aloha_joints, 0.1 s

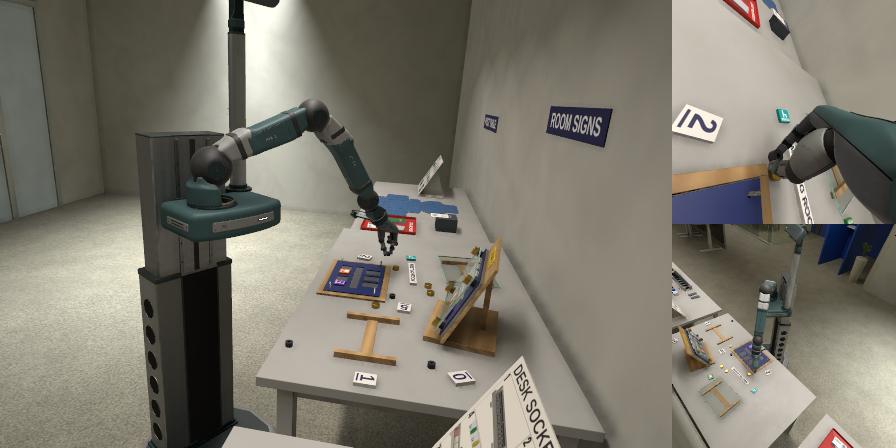R joints -72 58 89 -5 -11, 251 618 61, 12 -2 -99, 16 99 0, 5, tips 15 33 124, 15 60 125, 7 45 63. Torso joints 766. Base. Camera 1129 -672 606, -64 72 -28, 74 67 5
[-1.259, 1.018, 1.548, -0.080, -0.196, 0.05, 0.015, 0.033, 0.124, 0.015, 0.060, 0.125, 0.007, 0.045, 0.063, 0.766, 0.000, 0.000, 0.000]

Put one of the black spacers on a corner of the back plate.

[-1.259, 1.017, 1.549, -0.080, -0.195, 0.00, 0.016, 0.043, 0.122, 0.017, 0.051, 0.122, 0.007, 0.045, 0.063, 0.766, 0.010, 0.000, 0.065]
